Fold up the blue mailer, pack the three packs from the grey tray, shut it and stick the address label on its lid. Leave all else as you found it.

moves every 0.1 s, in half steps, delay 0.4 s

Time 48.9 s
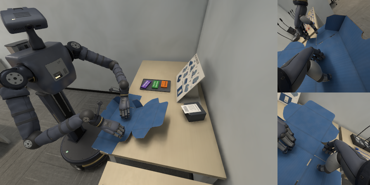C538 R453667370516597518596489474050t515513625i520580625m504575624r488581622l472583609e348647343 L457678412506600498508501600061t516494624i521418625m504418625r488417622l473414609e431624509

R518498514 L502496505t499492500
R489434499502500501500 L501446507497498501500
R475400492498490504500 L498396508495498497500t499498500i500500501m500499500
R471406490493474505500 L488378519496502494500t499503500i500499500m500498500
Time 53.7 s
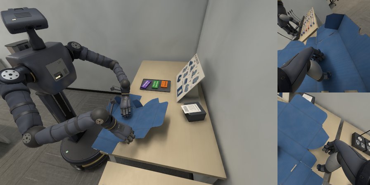C538 R466653351486596525596520479052t515513625i520580625m504581625r488581622l472583609e373621330 L459678414505600499509501600054t518488624i521420625m504420625r488419622l473417609e431624511

Lt494495501
Li500500501
Lt494495500
R507504499
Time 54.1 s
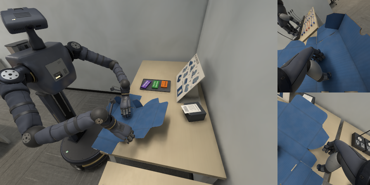C538 R466652352486596525596520479052t515513625i520580625m504581625r488581622l472583609e373621330 L459678414506600499509501600054t517489624i521420625m504420625r488419622l473417609e431624511

R510504498
Li501499500
hold
Lt495495500
hold
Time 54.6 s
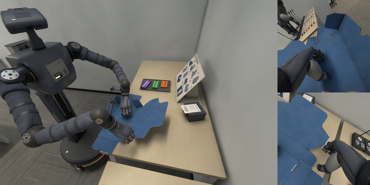C538 R466652351486596525596520479052t515513625i520580625m504581625r488581622l472583609e373621330 L459678414506600498509501600052t515487625i521420626m504420625r488419622l473417609e431624511

R500520500500504500500
R491552500500510500500
R486578502502512501500
R491586504502510501500
R490578511504506500500
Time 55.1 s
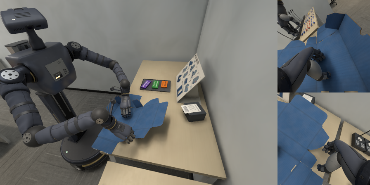C538 R466653351486596525596520478052t515513625i520580625m504581625r488581622l472583609e374620330 L459678414506600499508501600052t515487625i521420626m504420625r488419622l473417609e431624511

R476558521513500500500 Li500499500
R460528527513500493500
R448494532497506479500e423520474
R445472546484510469500e423520479
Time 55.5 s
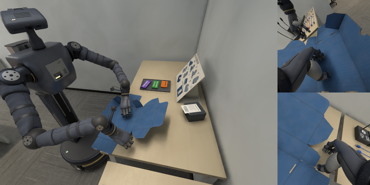C538 R463668353488595527594520472052t515513625i520580625m504581625r488581622l472583609e368627332 L459678414506600499508501600052t515487625i521420626m504420625r488419622l473417609e431624511

R456470565480510469500
R478478579481508472500i501498501 Lt495494499
R505488583484506478500
R524504580490504484500
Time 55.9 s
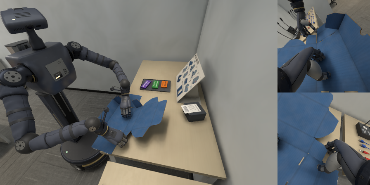C538 R453671359500596529595510469053t515513625i520582625m504581625r488581622l472583609e357633330 L459678414506600499508501600052t515487625i521420625m504420625r488419622l473417609e431624511

R538524571493502487500i501499500
R542538558495502488500
R542544537497502489500
R526516520497502492500
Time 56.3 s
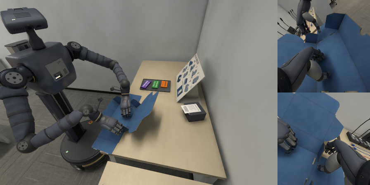C538 R450666375520597515592487464052t515513625i521581626m504581625r488581622l472583609e350640334 L459678414506600498509501600052t515487624i521420625m504420625r488419622l473417609e431624511

R498452504498500499500e513488493
R481408493500492504500e515470465
R481404488499478506500i500501500e516458450
R489430486495462509500
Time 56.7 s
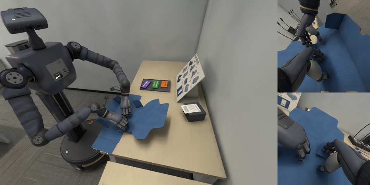C538 R458673386529595511590477463052t515513625i521579626m504581625r488581622l472583609e355646346 L459678414506600498509501600052t515487624i521419625m504420625r488419622l473417609e431624511

R502468483493446510500 Lt495494500i501500500
R512494481493438510500
R515502479492436507500 Li501501500
R515502479492436507500
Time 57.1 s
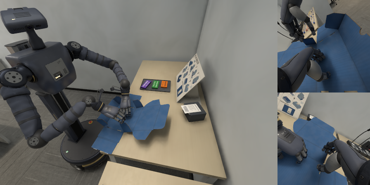C538 R454655385526596513594478473052t515513625i522580626m504581625r488581622l472583609e357641340 L459678414506600498508501600052t515487624i521419625m504420625r488419622l473417609e431624511

R514502480494436508500 Li500501500
R514502480494436508500
R514502482493436505500 Lt494494500
R514500485493436505500
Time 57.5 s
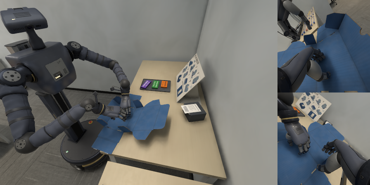C538 R455653382513598515597484519052t515513625i521580626m504581625r488581622l472583609e359630328 L459678414506600498508501600052t515487624i521419625m504420625r488419622l473417609e431624511

R514500485492436507500 Lt494494501
R514502485492436507500
R513504484492436507500
R511504488493448505500
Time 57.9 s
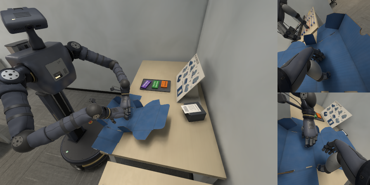C538 R456652378501599513577491563052t515513625i521580626m504581625r488581622l472583609e366620325 L459678414506600499508501600053t515487624i521420625m504420625r488419622l473417609e431624511

R510502494496474503500
Lt495494499
hold
hold
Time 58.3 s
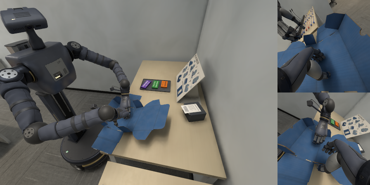C538 R457652374492600505540499592052t515513625i521580626m504581625r488581622l472583609e378615330 L459678414506600499508500600052t515487625i521420625m504420625r488419622l473417609e431624511

Li500499500
hold
R505508498
hold
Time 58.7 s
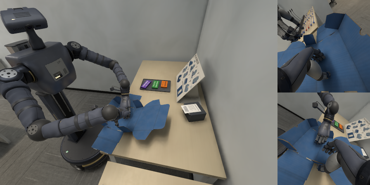C538 R458652374491600503534500594052t515513625i521580626m504581625r488581622l472583609e382613333 L459678414506600499509500600052t515487625i521420625m504420625r488419622l473417609e431624511

Li500499501
Lt496494499
hold
L503526504t498493499i500503500m500503500r500503500l500505500
L500484504499504502500t500494500i500505500m500505500r500505500
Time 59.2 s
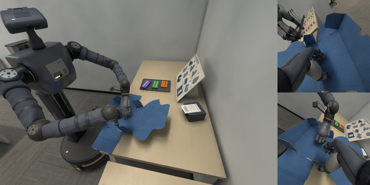C538 R458652374491600503534500594052t515513625i521580626m504581625r488581622l472583609e382613333 L459678414506600499509500600052t515487625i521420625m504420625r488419622l473417609e431624511

L495430506499510502500t500499500i500501500m500501500e516468517
L489386508496514495500t502489499i500507499m500503500e521450524
L477382524496516491500t502477496i500512498m500506499
L459420558493526478500t501498500i500503500m500501500
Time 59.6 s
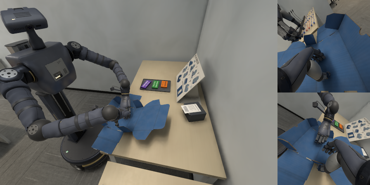C538 R458652374491600503534500594052t515513625i521580626m504581625r488581622l472583609e382613333 L459678415506600498509502600051t515486624i521420626m504420625r488420622l473419609e431624512

L447466594490534463500t500509501i500496500m500500501
L440494613487538455500i500493501m500498501
L438500612487538455500
L456502572492526471500
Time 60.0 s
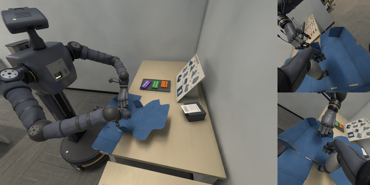C538 R458652374491600504534500594052t515513625i521580626m504581625r488581622l472583609e382613333 L456658417508600496518503598031t515473623i521429625m504425625r488424622l473422609e434616517

hold
hold
L504504497
hold
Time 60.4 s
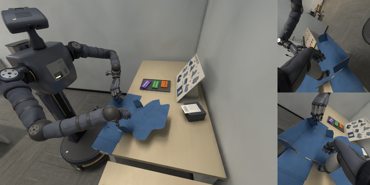C538 R459653374491600503534500594052t515513625i521580626m504581625r488581622l472583609e382613333 L445653439536592481544501590041t515481624i521425625m504425626r488424622l473422609e420609544

hold
L498500504
hold
hold
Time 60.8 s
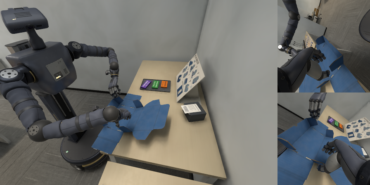C538 R459653374491600504534500594052t515513625i521580626m504581625r488581622l472583609e382613333 L443653442538590479548500588042t515481624i521424625m504425626r488424622l473422609e418607548

hold
hold
Re502510505
R500500500e502528519
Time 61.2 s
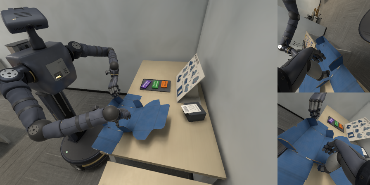C538 R458653374491600503534500594052t515513625i521580626m504581625r488581622l472583609e382613333 L443653442538590479548500588042t515482624i521424625m504425626r488424622l473422609e417607548

Re502538530
Re503540538
Re504540540
Re507536544
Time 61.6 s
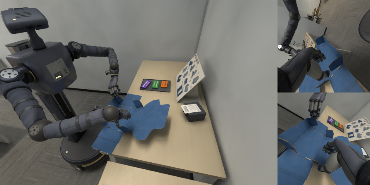C538 R458653374491600503534500594052t515513625i521580626m504581625r488581622l472583609e382614333 L443653442538590479548500588042t515482624i521424625m504425626r488424622l473422609e418607548

Re508532547
Re509530549
Re512526551
Re511522553
